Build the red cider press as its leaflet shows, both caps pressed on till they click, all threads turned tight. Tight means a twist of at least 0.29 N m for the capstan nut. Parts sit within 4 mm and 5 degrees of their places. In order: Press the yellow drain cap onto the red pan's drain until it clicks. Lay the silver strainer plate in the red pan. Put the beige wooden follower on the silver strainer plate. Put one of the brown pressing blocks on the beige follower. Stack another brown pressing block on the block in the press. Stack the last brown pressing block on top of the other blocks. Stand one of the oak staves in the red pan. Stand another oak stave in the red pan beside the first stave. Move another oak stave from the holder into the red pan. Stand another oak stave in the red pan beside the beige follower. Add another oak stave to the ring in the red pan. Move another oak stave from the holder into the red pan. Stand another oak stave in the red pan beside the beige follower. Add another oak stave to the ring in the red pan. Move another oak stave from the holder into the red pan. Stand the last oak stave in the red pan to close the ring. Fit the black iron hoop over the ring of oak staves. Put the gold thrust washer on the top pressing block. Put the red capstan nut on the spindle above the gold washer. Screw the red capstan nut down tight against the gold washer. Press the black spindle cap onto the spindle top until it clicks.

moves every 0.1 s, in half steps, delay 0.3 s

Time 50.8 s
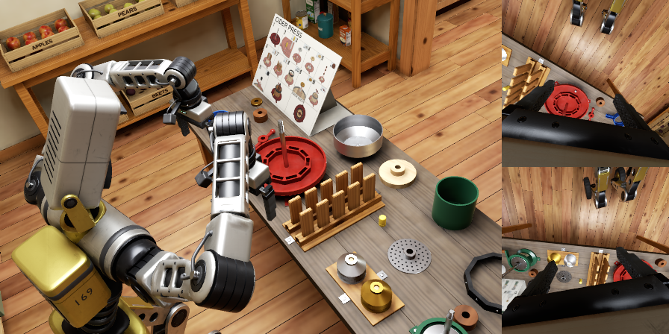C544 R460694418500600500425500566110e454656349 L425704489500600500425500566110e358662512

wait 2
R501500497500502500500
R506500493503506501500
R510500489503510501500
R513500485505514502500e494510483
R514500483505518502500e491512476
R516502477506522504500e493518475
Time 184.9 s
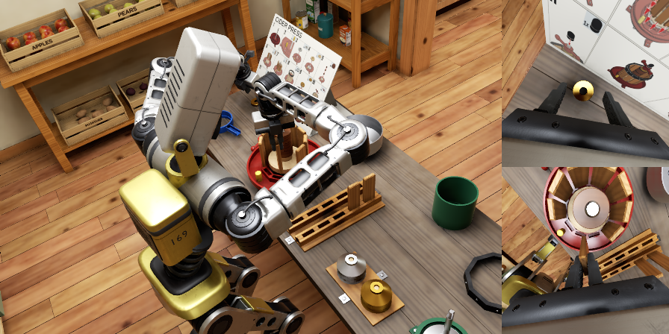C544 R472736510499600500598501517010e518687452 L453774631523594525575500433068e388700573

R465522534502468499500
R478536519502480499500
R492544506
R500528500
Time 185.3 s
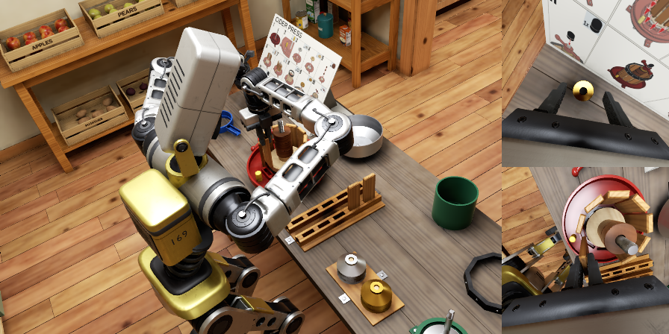C544 R464737518500600500590500543010e510688462 L453774631523594525575500433068e388700573

hold
R500500500
hold
hold
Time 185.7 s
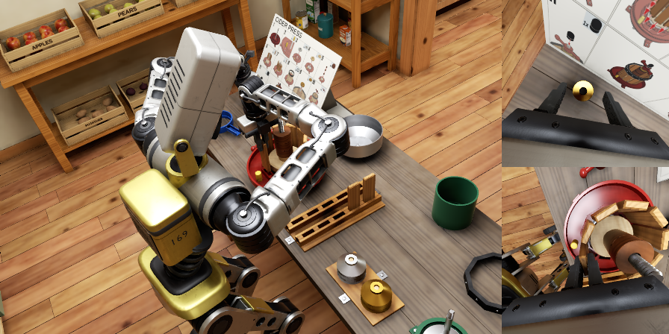C544 R462744520500600500588500548010e508692465 L453774631523594525575500433068e388700573

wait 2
R502516499
R502530499
R502534499
R499532498
R500520500
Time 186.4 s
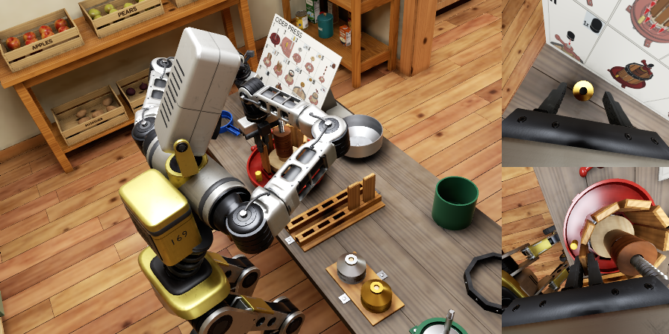C544 R462746519500600500588500548010e509692465 L453774631523594525575500433068e388700573

R500506500
R500502500
hold
hold
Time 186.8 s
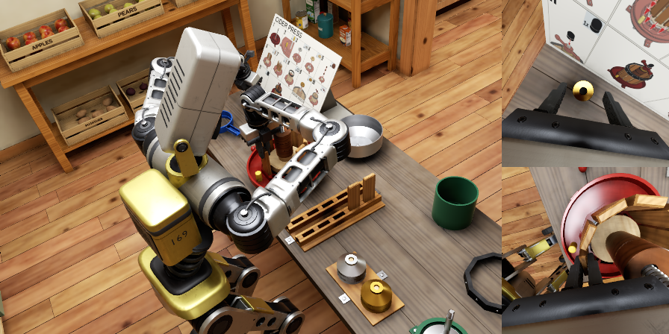C544 R462751519500600500588500548010e509695465 L453774631523594525575500433068e388700573

R500502500501500502520
hold
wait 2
R500486500
R500460500
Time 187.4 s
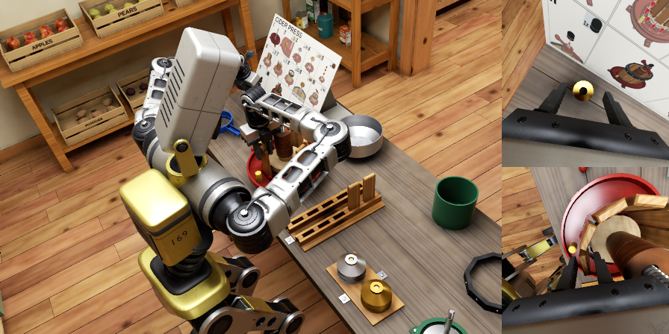C544 R462752519500600501588500548030e509696464 L453774631523594525575500433068e388700573

R507446490500492500500
R519448474500480500500
R530464460500472500500
R536486453497468499500
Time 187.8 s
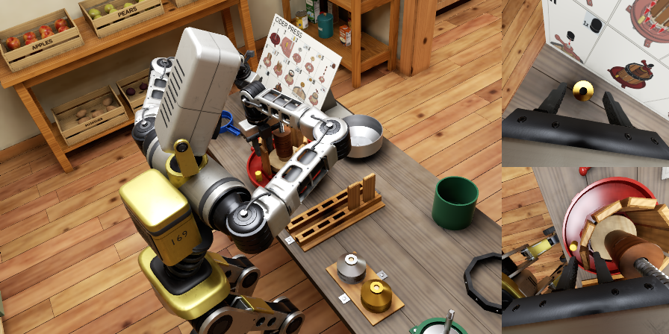C544 R462746519499600501587500549030e509694464 L453774631523594525575500433068e388700573

R538502452498464501500
R539506451500464500500
R541504455500464500500
R543504459500464500500
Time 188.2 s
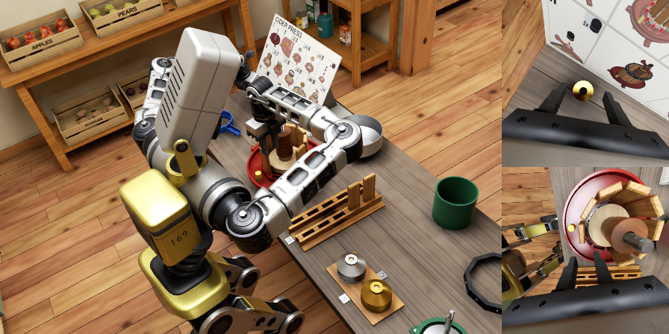C544 R469740510500600500574500567030e515690457 L453774631523594525575500433068e388700573

R543506460500464500500
R546504461498464501500
R548504465498466501500
R549504467500466500500
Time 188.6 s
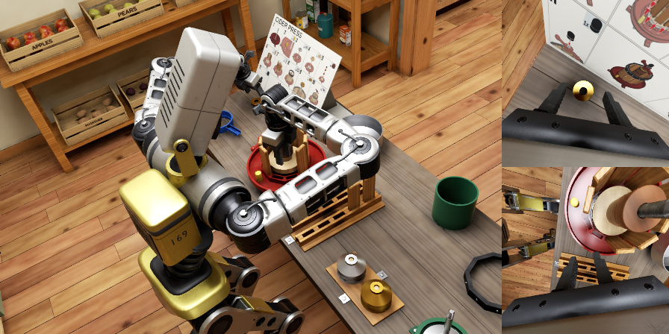C544 R478741500499600501553500585030e523693446 L453774631523594525575500433068e388700573

R549504467499464498500
R549504469499464498500
R551504472500464500500
R553504476500464500500
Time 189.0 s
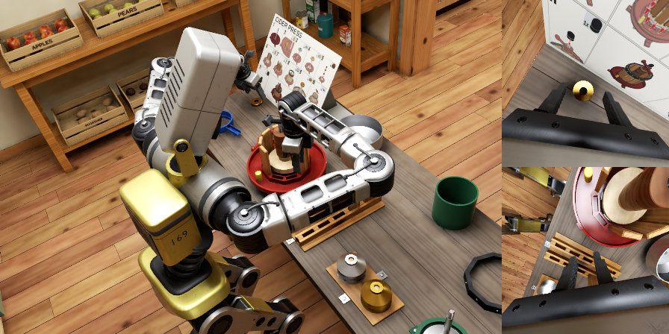C544 R489742492499600500528500596030e529696434 L453774631523594525575500433068e388700573

R555504477500464500500
R555504477500464500500
R556504479500464500500
R557504481500464500500
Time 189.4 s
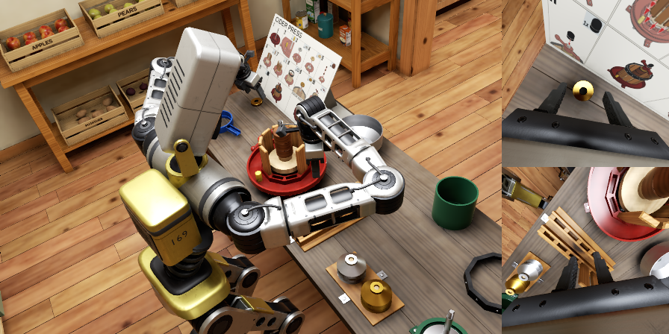C544 R500743486500600500501500600030e531698423 L453774631523594525575500433068e388700573

R558504482500464500500e501498464
R559506484499464498500
R554504489499468498500
R542502490500474500500
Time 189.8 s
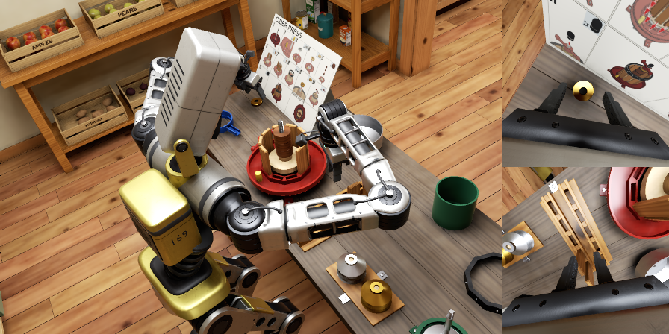C544 R513744482499600500473500596030e533700414 L453774631523594525575500433068e388700573

R526502495500484500500
hold
R502500499500498500500
hold
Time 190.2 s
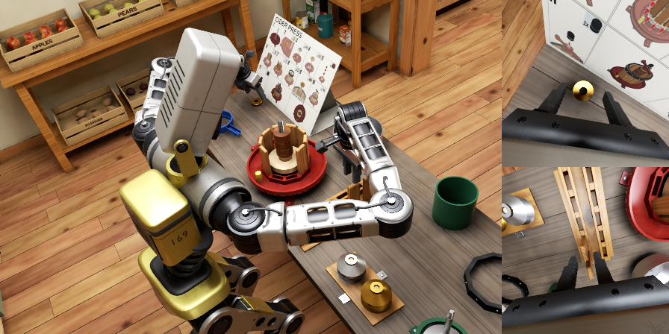C544 R524745479499600500453500588030e533700409 L453774631523594525575500433068e388700573

R500500500
hold
hold
hold
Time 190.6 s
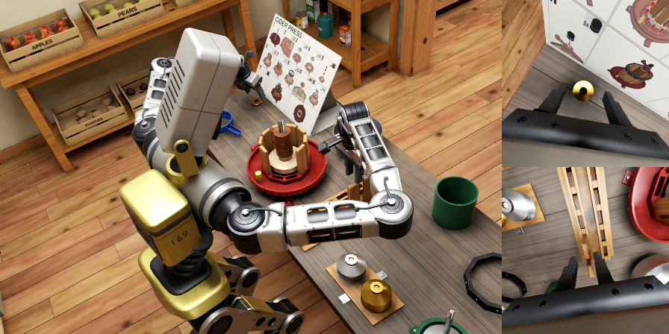C544 R524745479499600500451500587030e533700408 L453774631523594525575500433068e388700573

R500516500
R500534500501502497500
R500546500
R500548500
R500544500
R500534500
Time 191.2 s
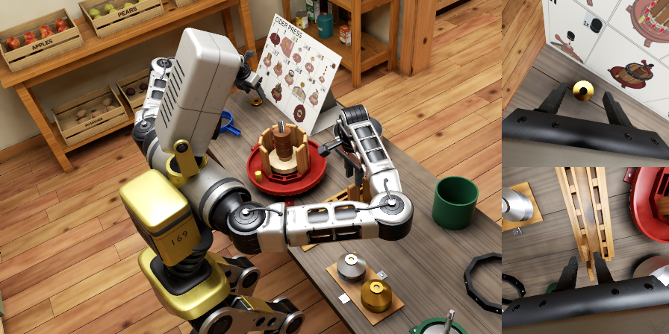C544 R524748479500600500452500588030e533702408 L453774631523594525575500433068e388700573

R500518500
hold
hold
R500500500500500500470
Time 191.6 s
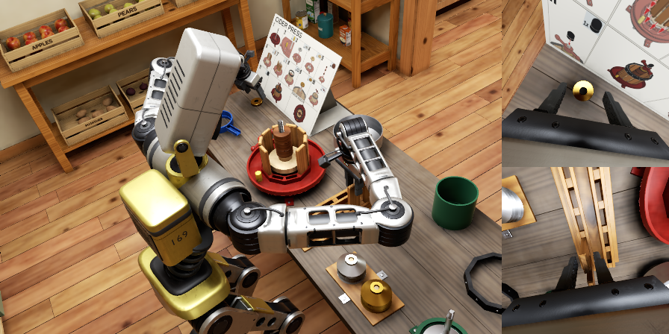C544 R524758479500600500452500588030e533706407 L453774631523594525575500433068e388700573

hold
hold
hold
hold
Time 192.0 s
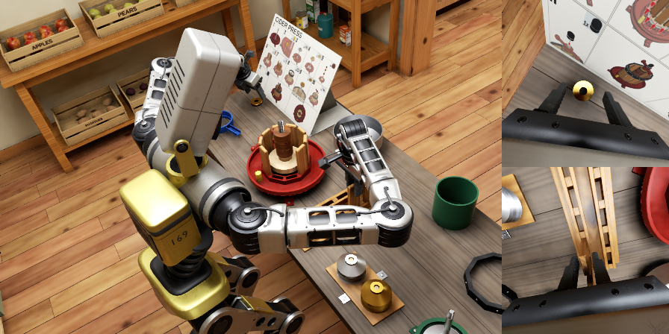C544 R524758479501600500452500588011e532706407 L453774631523594525575500433068e388700573

hold
R500470500
R496440502
R484424509500506500500
R469424519500516500500
R449444532500526500500
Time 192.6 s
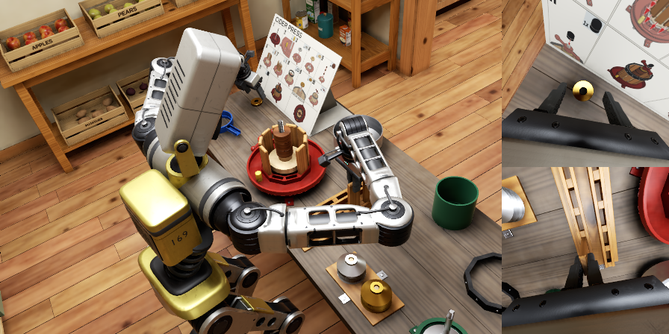C544 R524754479501600500452500588010e533705407 L453774631523594525575500433068e388700573

R433470541498534501500
R426486545498536501500e492478565
R425490547500538500500
R425492547503538501500
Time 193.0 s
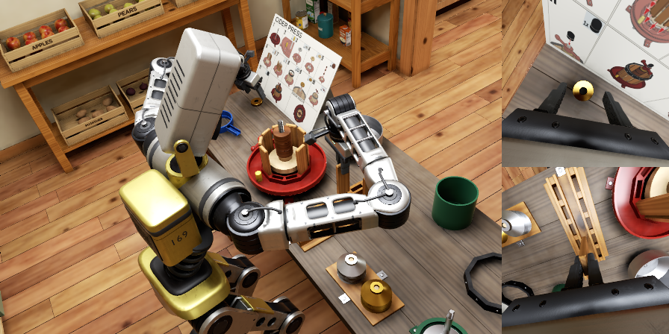C544 R515740484501600500466500594010e532699414 L453774631523594525575500433068e388700573

R425492547503538501500
R426490545500538500500
R426490545500538500500
R424494546500538500500
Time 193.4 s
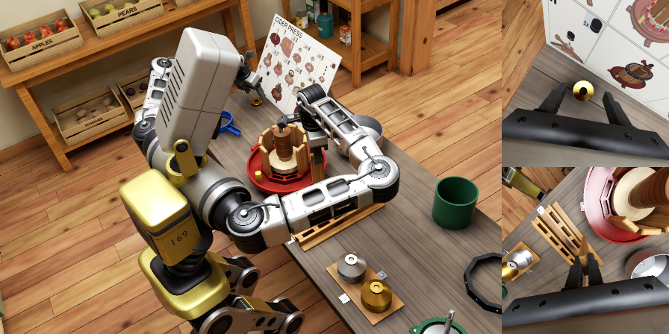C544 R499738495500600500494500600010e530695429 L453774631523594525575500433068e388700573

R424496546501538502500
R427504547501538502500
R431516542500534500500
R457534526502522499500
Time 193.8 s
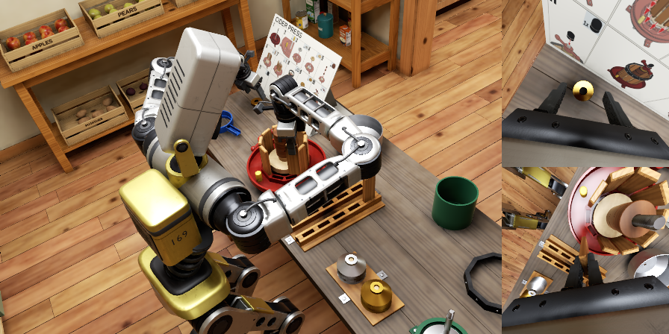C544 R482736505501600500523500597010e524691445 L453774631523594525575500433068e388700573

R484544509
R498532501
R500510500500500500500
hold
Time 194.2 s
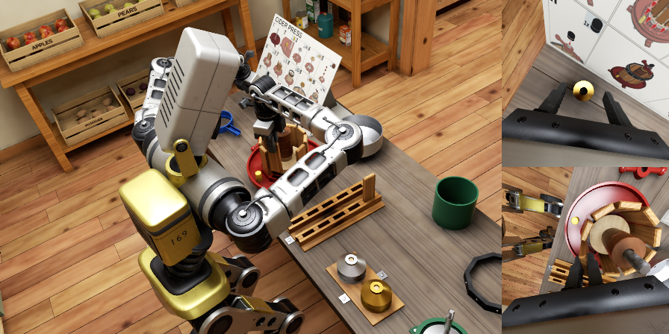C544 R470741512501600500542500591010e516691457 L453774631523594525575500433068e388700573

R502500499
hold
hold
hold
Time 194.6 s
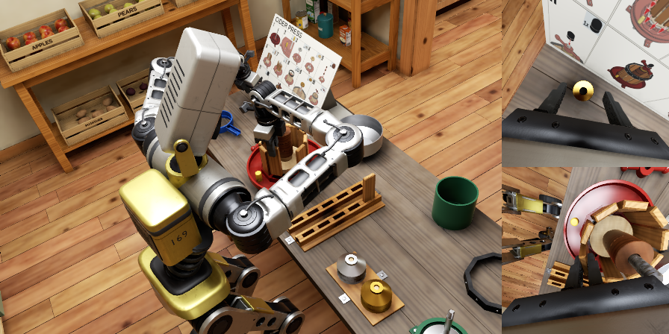C544 R470744512500600500542500591010e516693457 L453774631523594525575500433068e388700573

R500514500
R500530500
R499534498
R500530500
R500518500
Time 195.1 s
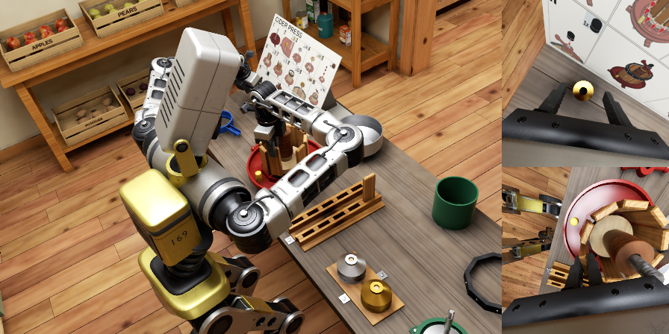C544 R470745512500600500542500591010e516694457 L453774631523594525575500433068e388700573

R500506500
hold
hold
hold
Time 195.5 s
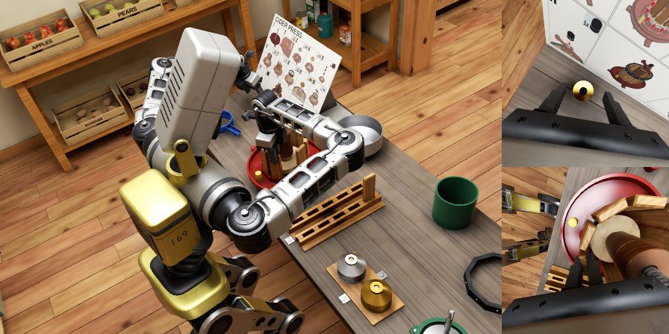C544 R470751512500600500542500591010e516697457 L453774631523594525575500433068e388700573

R500502500500500500520
hold
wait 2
R500486500
R500462500
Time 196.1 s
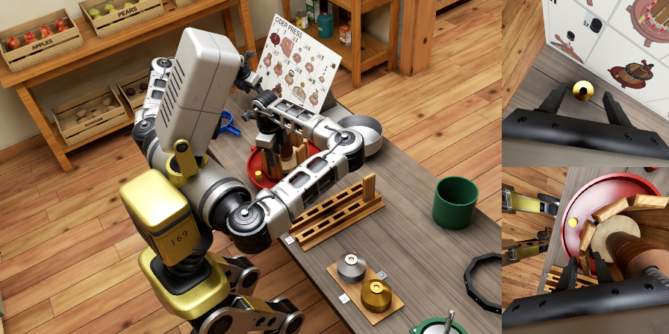C544 R470752512500600500542500591030e516697457 L453774631523594525575500433068e388700573

R512442497500496500500
R532434488500488500500
R555440477500478500500
R572460469498470501500
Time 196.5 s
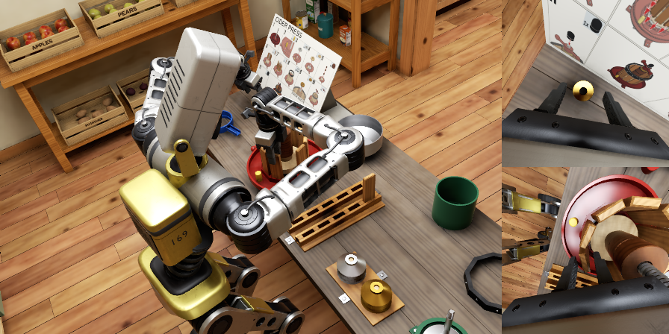C544 R470748512500600500542500591030e516695457 L453774631523594525575500433068e388700573

R582476467498466501500
R584486466500466500500
R584494466500466500500
R584500466500466500500
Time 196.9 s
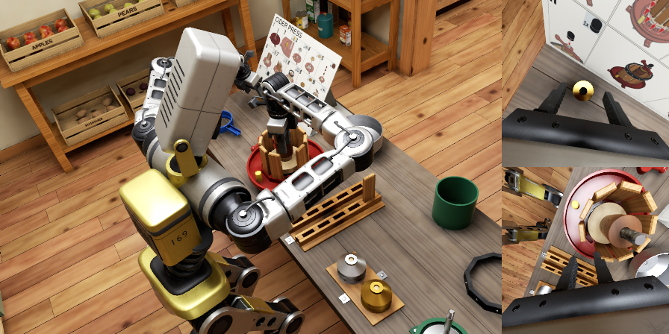C544 R481736508500600500528500596030e521691448 L453774631523594525575500433068e388700573

R584506466500464500500
R584510466500464500500
R584516466500466500500
R584522466499466498500e512512449
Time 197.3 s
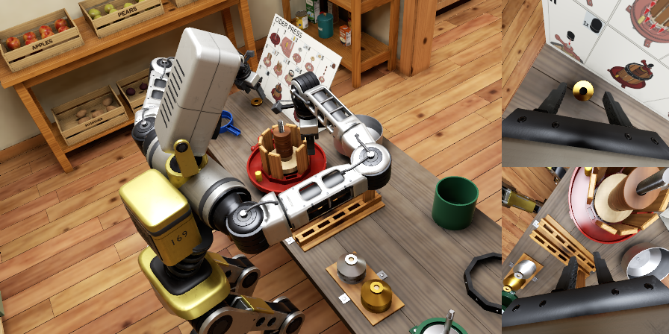C544 R500734500500600500502500600030e528693435 L453774631523594525575500433068e388700573

R584528466499466498500e509512452
R584532466500466500500e507518457
R573530471500468500500e504516465
R555526477499476498500
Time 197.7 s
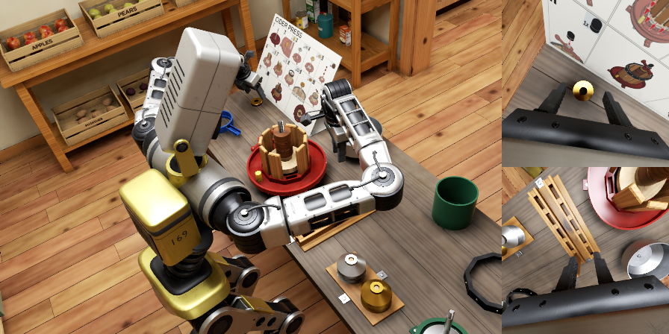C544 R518737493500600500475500597030e531696423 L453774631523594525575500433068e388700573

R534516487499486498500
R515506495500494500500
hold
hold
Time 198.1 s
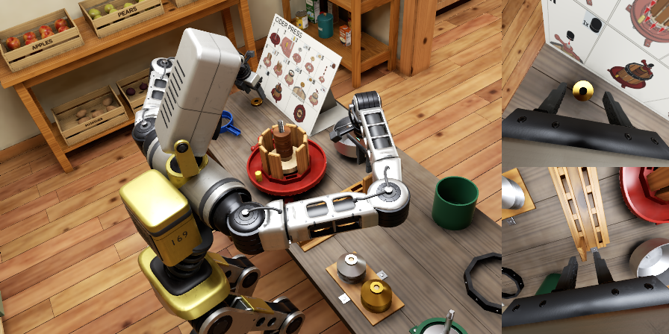C544 R534744486500600500454500589030e532700415 L453774631523594525575500433068e388701573

R498500501
hold
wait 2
R500516500
R498534501
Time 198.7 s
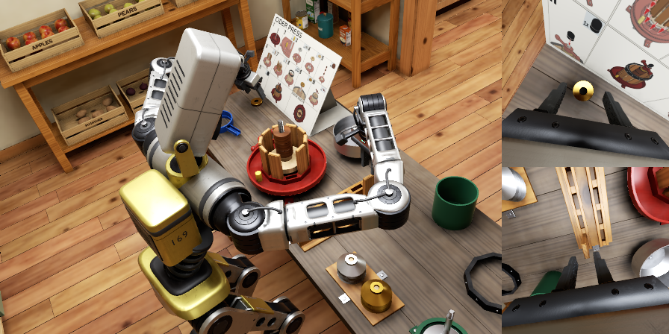C544 R536745485500600500452500588030e532700414 L453774631523594525575500433068e388700573

R498546501
R500550500
R500544500
R499532498
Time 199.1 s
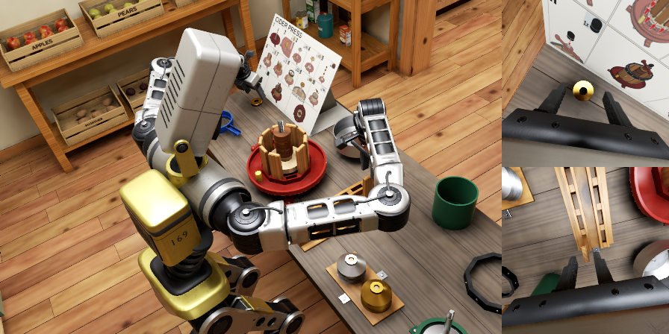C544 R536750486500600500452500588030e533702414 L453774631523594525575500433068e388701573

R499518498
hold
hold
R501500502500498500470
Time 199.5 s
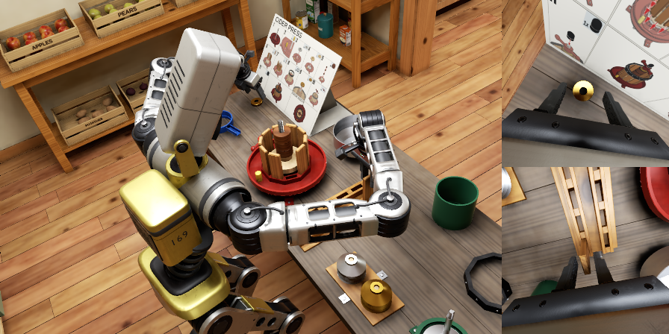C544 R536758485500600500452500588030e533706414 L453774631523594525575500433068e388700573

hold
hold
hold
hold
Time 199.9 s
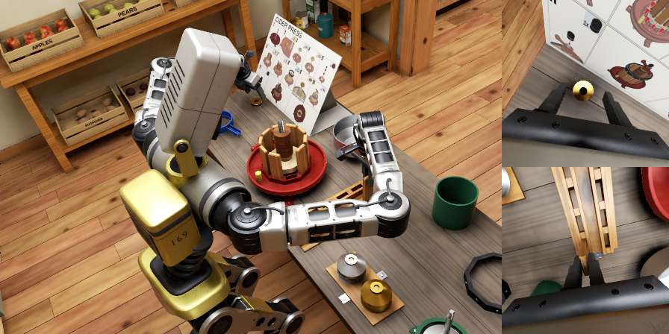C544 R536758486500600500451500587010e533706414 L453774631523594525575500433068e388700573

hold
R500476500
R498450501
R490430502500502500500
R475426507500506500500
R447448518500512500500
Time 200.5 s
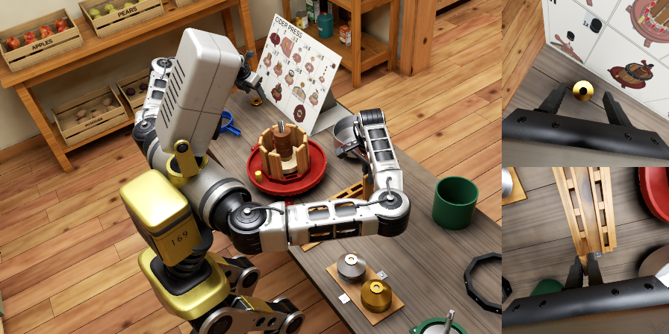C544 R536755486500600500451500587010e533705414 L453774631523594525575500433068e388701573

R422480527500516500500
R410498530500518500500
R409504531500520500500
R409506533500520500500
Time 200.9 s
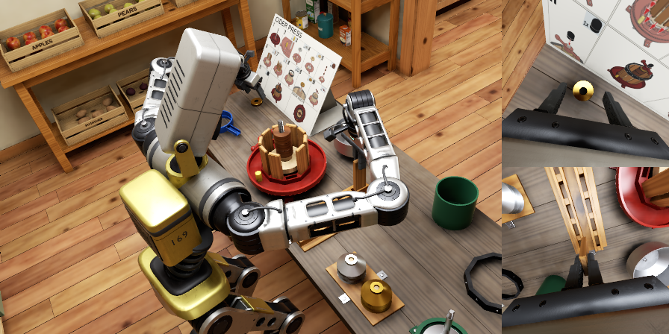C544 R527742488500600500457500590010e532699416 L453774631523594525575500433068e388700573

R410506534500518500500e487490554
R411506536500516500500
R413504540501514502500
R418504546501510502500
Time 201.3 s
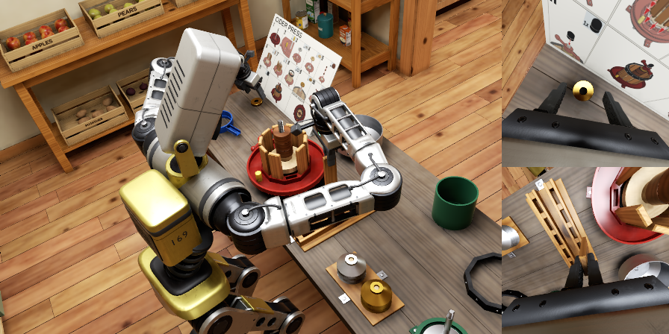C544 R507743496501600500471500596010e531699427 L453774631523594525575500433068e388700573

R424502550500508500500
R438502543
R459500532
R481500517
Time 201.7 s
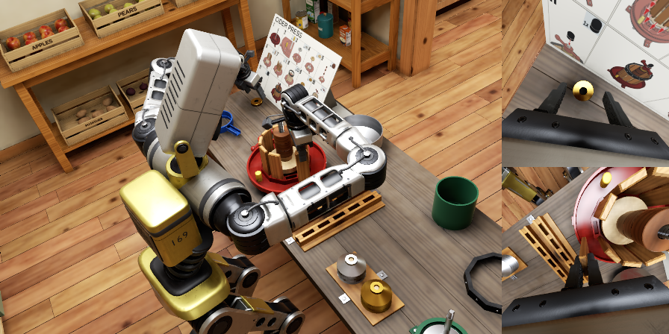C544 R488744505500600500480500598010e526697441 L453774631523594525575500433068e388701573

R494500507
hold
hold
hold
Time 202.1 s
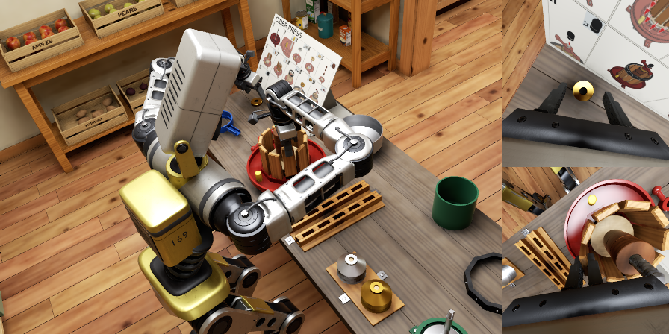C544 R480744511501600500481500598010e520697451 L453774631523594525575500433068e388701573

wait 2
R502514499
R502528499
R500534500
R500532500
R500520500
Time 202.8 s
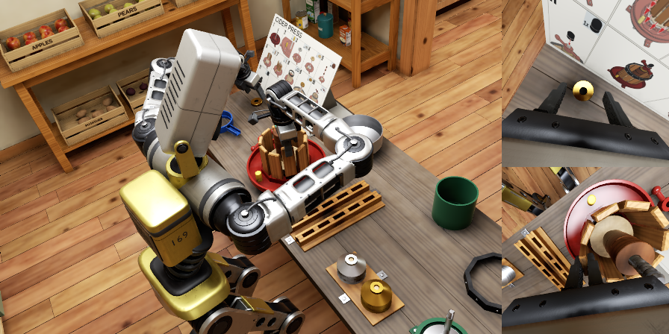C544 R481745511500600500481500598010e520697451 L453774631523594525575500433068e388701573

hold
hold
hold
hold
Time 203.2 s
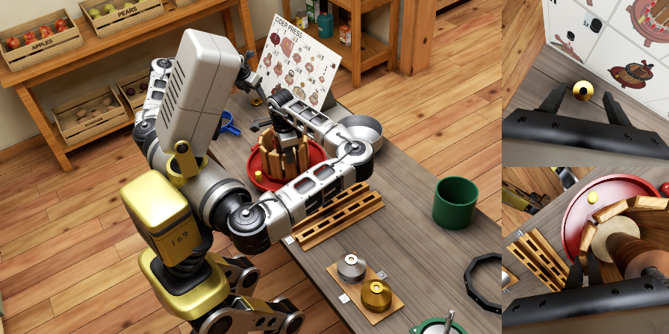C544 R481751511500600500481500598010e521701451 L453774631523594525575500433068e388701573

R500502500500500500520
hold
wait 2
R500484500
R500460500
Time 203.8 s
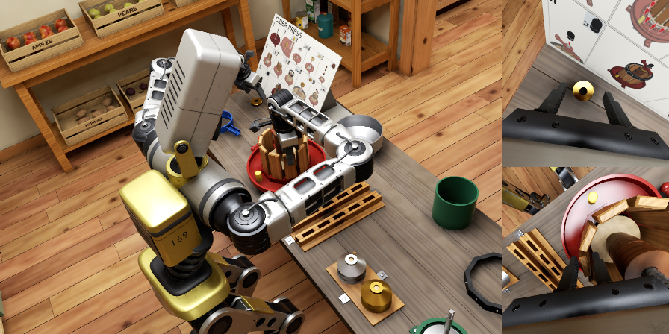C544 R481752511500600500481500598030e521701451 L453774631523594525575500433068e388701573

R506436493500502500500
R517418484500506500503
R534430465500512500500
R555460442500520500500
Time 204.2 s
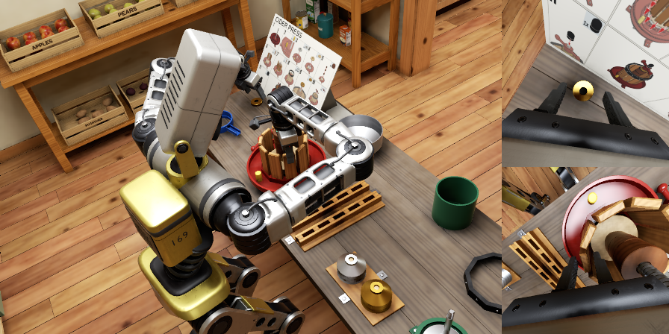C544 R481748511500600500481500598030e521699451 L453774631523594525575500433068e388701573

R569488429498524501500
R572502426498524501500
R570510426500524500500
R570512426500524500500
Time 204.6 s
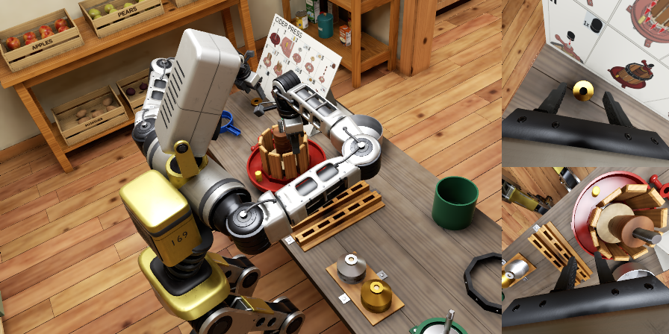C544 R488734503500600500490500600033e525692442 L453774631523594525575500433068e388701573

R570514426498524501500
R570514426498524501500
R571516428500524500500e501510405
R571518428499522498500e494508410
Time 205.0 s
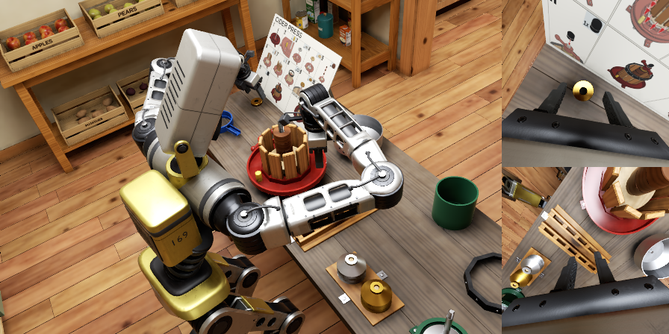C544 R504735487500600500509500600033e531695421 L453774631523594525575500433068e388701573

R570522426499522498500e488510415
R570522426500524500500
R571522428500524500500
R569524429500524500500
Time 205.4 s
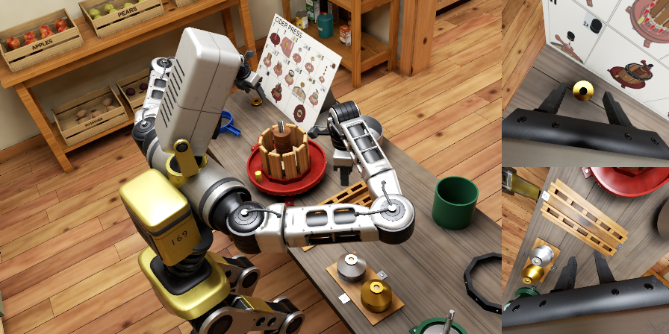C544 R520739470500600500527500596033e532698400 L453774631523594525575500433068e388700573

R569526429500524500500
R569528429498522501500
R569528429497522499500
R569530429499524498500
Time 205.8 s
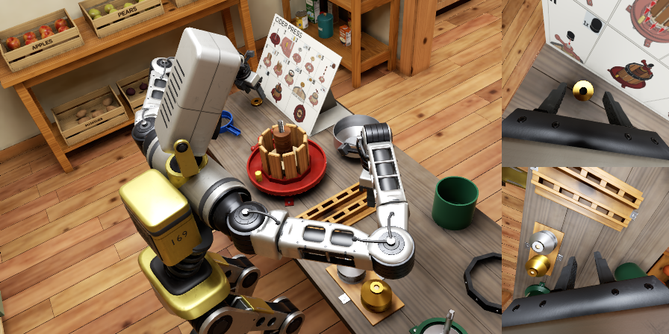C544 R535744454500600501544500590033e527701383 L453774631523594525575500433068e388700573

R569532429499524498500
R567532430500522500500
R568534432500522500500
R567534430499524498500
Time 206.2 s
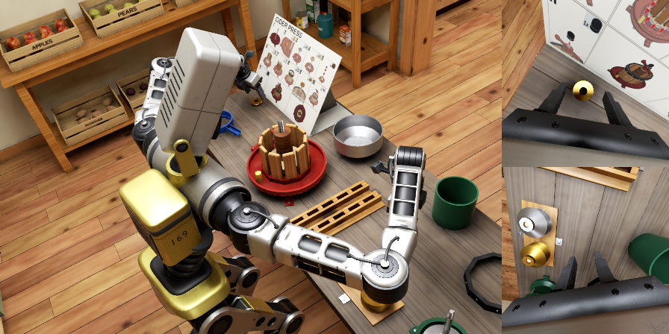C544 R551750438500600500559500580033e522703372 L453774631523594525575500433068e388700573

R567536430499524498500
R568536432499522498500
R566538433500522500500e504500505
R564538433500522500500
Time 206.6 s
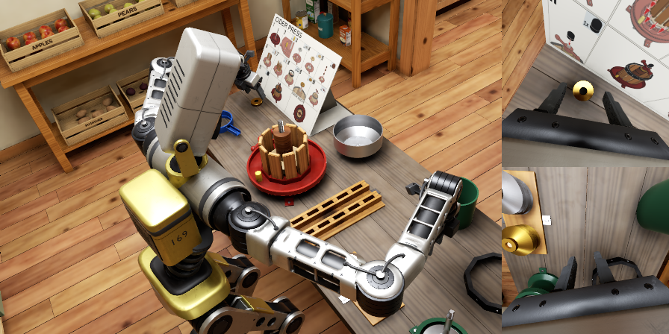C544 R566758422499600500573501569033e519705368 L453774631523594525575500433068e388700573

R559532440499518498500
R543528454499514498500
R527518472499510498500
hold
